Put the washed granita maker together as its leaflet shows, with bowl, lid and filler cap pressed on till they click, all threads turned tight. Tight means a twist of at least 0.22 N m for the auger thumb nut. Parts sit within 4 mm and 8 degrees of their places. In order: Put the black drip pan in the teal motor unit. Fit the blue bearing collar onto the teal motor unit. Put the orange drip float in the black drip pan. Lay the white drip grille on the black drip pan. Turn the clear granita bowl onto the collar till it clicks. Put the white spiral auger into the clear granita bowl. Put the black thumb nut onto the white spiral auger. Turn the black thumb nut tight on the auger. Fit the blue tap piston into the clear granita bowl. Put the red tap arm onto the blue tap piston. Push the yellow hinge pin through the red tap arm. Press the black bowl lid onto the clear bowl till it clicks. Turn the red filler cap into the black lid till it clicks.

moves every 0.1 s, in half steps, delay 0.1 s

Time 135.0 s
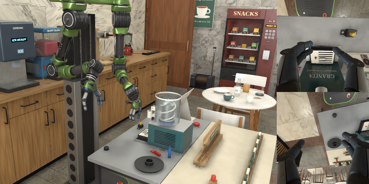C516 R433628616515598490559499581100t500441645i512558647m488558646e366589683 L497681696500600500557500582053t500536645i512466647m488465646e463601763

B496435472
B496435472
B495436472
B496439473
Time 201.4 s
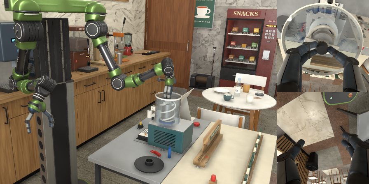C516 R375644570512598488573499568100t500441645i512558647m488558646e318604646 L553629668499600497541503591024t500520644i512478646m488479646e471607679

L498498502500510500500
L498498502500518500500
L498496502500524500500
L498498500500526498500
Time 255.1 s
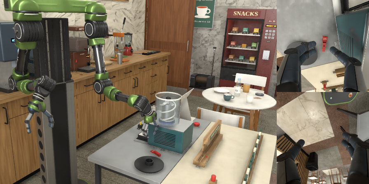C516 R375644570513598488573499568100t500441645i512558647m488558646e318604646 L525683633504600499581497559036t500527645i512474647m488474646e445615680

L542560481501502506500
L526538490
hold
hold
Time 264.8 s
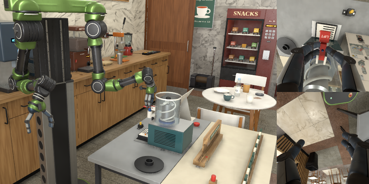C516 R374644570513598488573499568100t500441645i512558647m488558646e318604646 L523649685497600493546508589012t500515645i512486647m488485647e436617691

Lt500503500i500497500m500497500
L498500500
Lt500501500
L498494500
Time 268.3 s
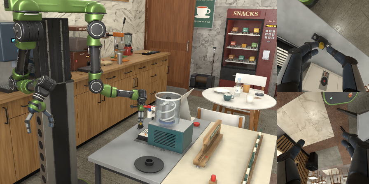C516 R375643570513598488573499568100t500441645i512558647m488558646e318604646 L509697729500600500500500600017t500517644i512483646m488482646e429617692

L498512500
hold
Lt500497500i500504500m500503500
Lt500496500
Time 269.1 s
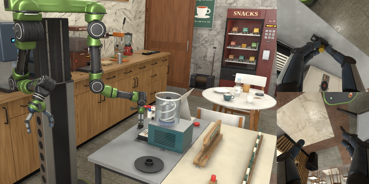C516 R375643570513598487573499568100t500441645i512558647m488558646e318604646 L509700729500600500500500600012t500515645i512487646m488486646e430617692

Lt500496500i500505500m500504500
Lt500501500i500499500m500504500
Lt500497499i500503499m500502500
Lt500492496i500507496m500505497
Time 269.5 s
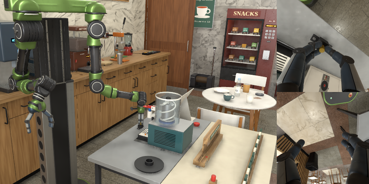C516 R374643570513598488573499568100t500441645i512558647m488558646e318604646 L509700729500600500500500600007t500513646i512489647m488489647e430617692

Lt500489495i500509496m500506497
hold
Lm500507497
Lt500492497
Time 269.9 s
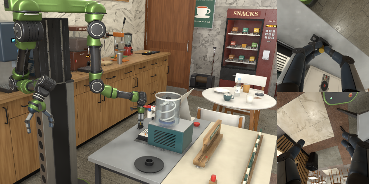C516 R375643570513598488573499568100t500441645i512558647m488558646e318604646 L509700729500600500500500600004t500511644i512491646m488489646e430617692

hold
hold
L500470500
L500442500
L499424496504502501500
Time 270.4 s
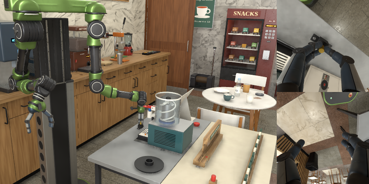C516 R375643570513598488573499568100t500441645i512558647m488558646e318604646 L509700729500600500500500600004t500511644i512491646m488489646e430617692

L495422491510506502500t500491497i500508497m500508497
L490430474524514500500t500490496i500509496m500509496
L485438453538522500500t500489495i500511496m500510496
L477442427553532499500t500488495m500511496
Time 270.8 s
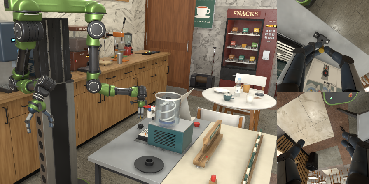C516 R375643570512598487573499568100t500441645i512558647m488558646e318604646 L509686727500600508505492600003t500510644i512491646m488489646e425617691

L472440410561538498500
L469438396565542497500i500509496m500511495
L468440389565542497500
L472446386565542497500
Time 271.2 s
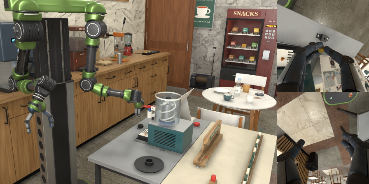C516 R374644570512598487573499568100t500441645i512558647m488558646e318604646 L504676712506591541525459588002t500510644i512492646m488489646e416615695

L477450383565540497500
L491454383567540497500
L503458383567540499500
L519460382567538501500
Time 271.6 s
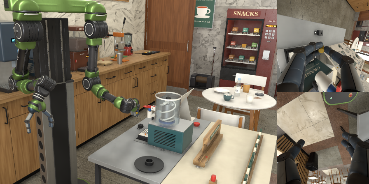C516 R374643570513598487573499568100t500441645i512558647m488558646e318604646 L501667694521569569541429558002t500510644i512492646m488490646e420616701

L534462380569536501500
L547462384569532499500
L558464394569528499500
L561468413563522498500
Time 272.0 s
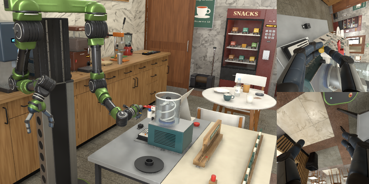C516 R374643570513598487573499568100t500441645i512558647m488558646e318604646 L506661677535542584548415523002t500510644i512492646m488490646e432617691

L559474435555518497500
L550480457543514497500
L539484474531510497500t500493497i500505498m500508497
L522490487
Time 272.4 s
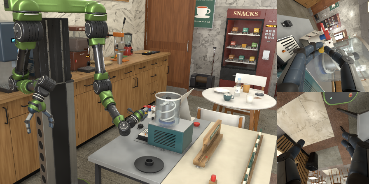C516 R375644570513598488573499568100t500441645i512558647m488558646e318604646 L516655665545512588547413488002t500510644i512492646m488490646e442615676

L511494496
L502498500502502500500
L500498502
hold
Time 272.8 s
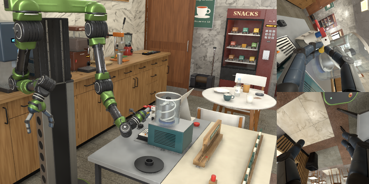C516 R375644570513598488573499568100t500441645i512558647m488558646e318604646 L519654663547505588546414480003t500510644i512492646m488489646e445614673

hold
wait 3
L503488509500502500500
L507478517500504498500
L510478526
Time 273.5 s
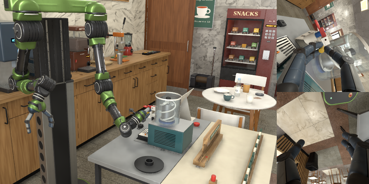C516 R375644570513598488573499568100t500441645i512558647m488558646e318604646 L520653663548505588546414480003t500510644i512492646m488489646e444614674

L511486530
L509492522500502500500
hold
hold
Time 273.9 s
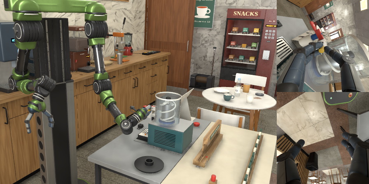C516 R374644570513598488573499568100t500441645i512558647m488558646e318604646 L522651667549505587546414479003t500510644i512492646m488489646e442615679

hold
hold
L499500504
L503500509
L504500513
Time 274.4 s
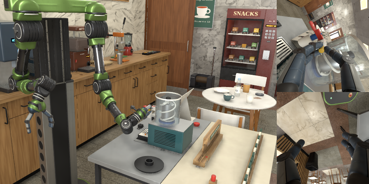C516 R375644570513598488573499568100t500441645i512558647m488558646e318604646 L522651668550505587546414479003t500510644i512492646m488489646e441615679

L506500513
L506500513
L506500513
L506498513
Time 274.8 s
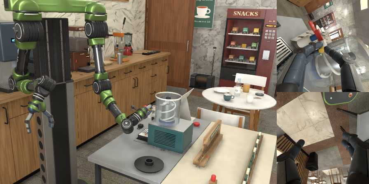C516 R375644570513598488573499568100t500441645i512558647m488558646e318604646 L523651669550505587546414479003t500510644i512492646m488489646e441615680

L506498515t500493498m500509496
L506498515
L506500515
L506500513
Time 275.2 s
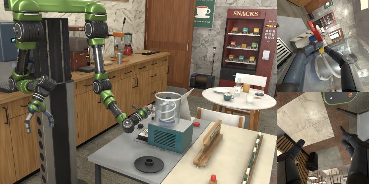C516 R375644570513598488573499568100t500441645i512558647m488558646e318604646 L524651672550505587546414479003t500511645i512492646m488490646e441616681

L506498513
L506498513
L506498515
L506500515
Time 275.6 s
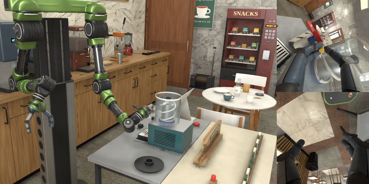C516 R375644570513598488573499568100t500441645i512558647m488558646e318604646 L525651673550505587546414479003t500511645i512492646m488490646e441616682

L506500513
L506500513t500492496i500506497m500510495
L500500502t500490496i500508497m500511495
L498500502m500512495
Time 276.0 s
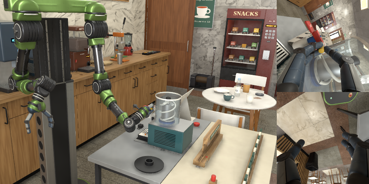C516 R374644570513598488573499568100t500441645i512558647m488558646e318604646 L526651674550505587546414478002t500510644i512492646m488489646e441616682

Lt500490496
hold
hold
hold
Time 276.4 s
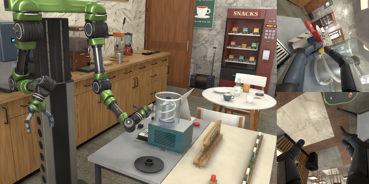C516 R375644570513598488573499568100t500441645i512558647m488558646e318604646 L526651674550505587546414479002t500510644i512492646m488490645e441616682

Lt500492497i500506498m500509497
Lt500497499i500502499m500503499
Lt500501500i500499500m500499500
Lt500502500i500498500m500498500
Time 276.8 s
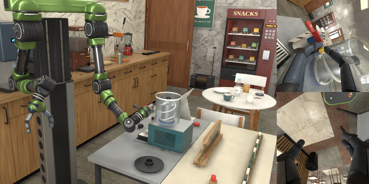C516 R374644570513598488573499568100t500441645i512558647m488558646e318604646 L526651674550505587546414479002t500510645i512492646m488489646e441616682

Lt500503500i500497500m500497500
Lt500504500i500495500m500496500
Lt500512500i500485500m500488500
L500498502t500510500i500483500m500486500
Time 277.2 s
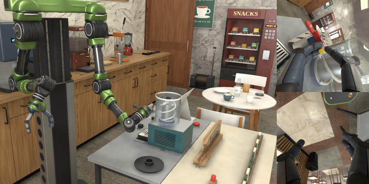C516 R375644570513598488573499568100t500441645i512558647m488558646e318604646 L526651675550505587546414479008t500513645i512490646m488486646e441616682

Lt500508501i500487501m500491501
Li500496501m500497501
L498498498i500501501m500502501
L490498486
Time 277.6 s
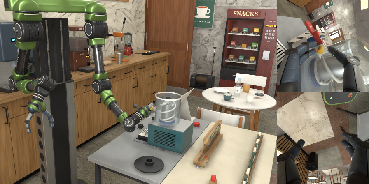C516 R375644570513598488573499568100t500441645i512558647m488558646e318604646 L526651675550505587546414479031t500523645i512475646m488475646e440616682

L482498473
L477498466
L479498466
L485498477
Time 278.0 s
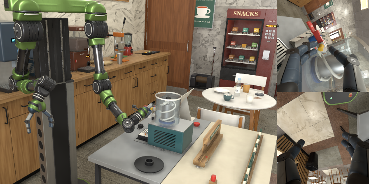C516 R375644570513598488573499568100t500441645i512558647m488558646e318604646 L524651671550505587546414479030t500524646i512477647m488477647e441616681

hold
hold
hold
hold
hold
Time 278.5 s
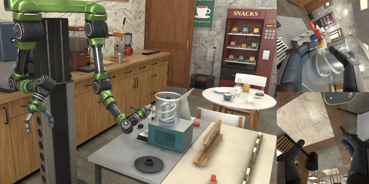C516 R375644570513598488573499568100t500441645i512558647m488558646e318604646 L522650668550505587546414479030t500524646i512477647m488477647e441615680

hold
L487506478492502509500t500508500i500492500m500492500
L478514452483506517500t500516500i500484500m500484500
L471526418471510530500t500520500i500480500m500480500
L474538398461514540500
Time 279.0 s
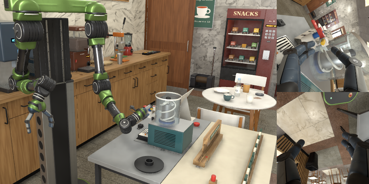C516 R375644570512598488573499568100t500441645i512558647m488558646e318604646 L520652664551512585550415482049t500534646i512468647m488468647e441615679

L485550384454516547500
L495560380449518550500
L504566379447518552500
L507570382447520552500
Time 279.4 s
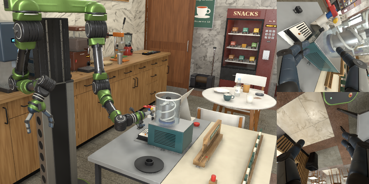C516 R374644570513598488573499568100t500441645i512558647m488558646e318604646 L518661644550546573570429497071t500545646i512456647m488457647e440615675

L511568382447520552500
L511568384445520552500
L511568386445520552500
L510568388445520552500
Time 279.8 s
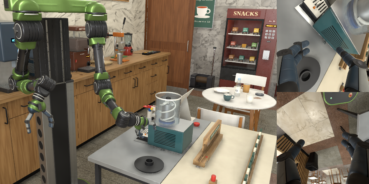C516 R375644570513598488573499568100t500441645i512558647m488558646e318604646 L519674624538578550588453506072t500545646i512456647m488456647e443613669

L510566392445520550500
L509562396448518548500
L507554408452516543500
L507546422458514536500
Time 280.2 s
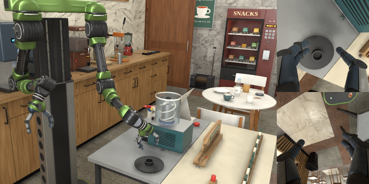C516 R375644570513598488573499568100t500441645i512558647m488558646e318604646 L520686605516597521598482505072t500545646i512456647m488456647e449611663

L503534442467512527500
L503526460474508520500
L502514478
L501506492
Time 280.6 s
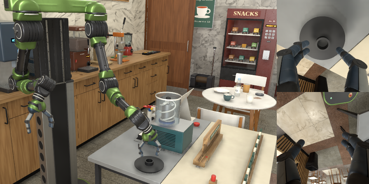C516 R375644570513598488573499568100t500441645i512558647m488558646e318604646 L521692594501600502600499501072t500545646i512456647m488456647e454608660

hold
hold
hold
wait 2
L500514502t500496500i500505500m500504500
